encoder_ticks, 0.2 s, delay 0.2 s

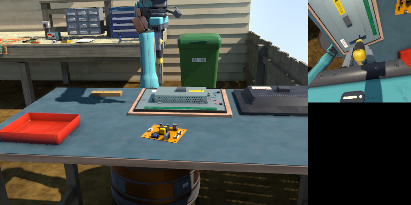R joints -15 -15 99 -1 96 117, 480 108 1106, 0 -1 -100, 98 -21 0, 31. Base. Camera 1706 240 1296, -93 -12 -33, -12 99 -4
1880,1879,3169,2040,3145,3379,31,0,0,2048

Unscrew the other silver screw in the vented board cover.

1936,1882,3181,2045,3135,3902,0,0,0,2048
